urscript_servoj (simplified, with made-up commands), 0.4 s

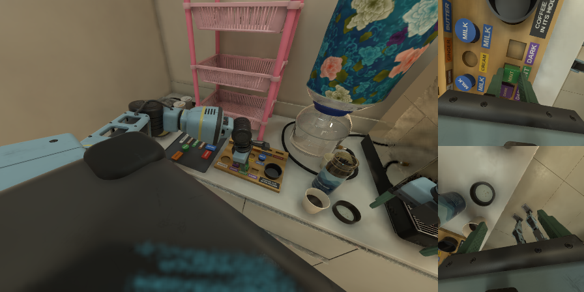R joints 89 43 -77 102 86 -98 92, 450 -216 162, 0 0 -100, -56 -83 0, 100. L joints 82 47 -91 101 74 -70 -22, 473 222 38, 16 -11 -98, -97 -21 -14, 30. Torso joints 519. Base. Head 38 43. Camera 73 52 549, 57 45 -68, 62 -78 0
right: servoj([1.5473, 0.7538, -1.3517, 1.7823, 1.4954, -1.7098, 1.6074])
right: rq_move(23)
left: servoj([1.4363, 0.8213, -1.5847, 1.7662, 1.2838, -1.2296, -0.3795])
left: rq_move(187)
set_torso([0.519])
set_base([0.000, 0.000, 0.0000])
set_head([0.6719, 0.7527])

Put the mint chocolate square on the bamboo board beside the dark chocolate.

right: servoj([1.5479, 0.7543, -1.3513, 1.7847, 1.4956, -1.7104, 1.6091])
left: servoj([1.4636, 0.6936, -1.6049, 1.5910, 1.3920, -1.3903, -0.4450])
left: rq_move(191)
set_base([0.000, 0.000, 0.0002])
